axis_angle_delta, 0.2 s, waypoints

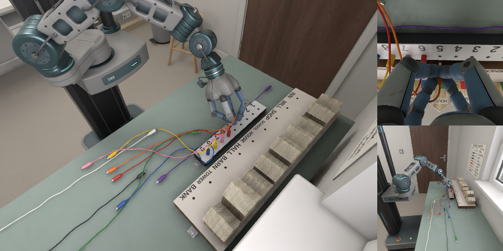R 619 151 820, 56 -6 -82, 64 67 38, 7, tips 0 -10 152, 8 0 152, 0 16 155, -16 0 156. Camera 841 -270 1404, -43 41 -80, 74 68 -5

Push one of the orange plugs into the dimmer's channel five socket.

position: 0.6 -0.1 -0.5; rotation: 0.84 -0.55 -0.05 0.1; gripper: 0.0; thumb: 0.0 1.1 -0.7; index: -2.0 0.0 -1.4; middle: 0.0 -2.7 -1.8; ring: 3.0 0.0 -2.0
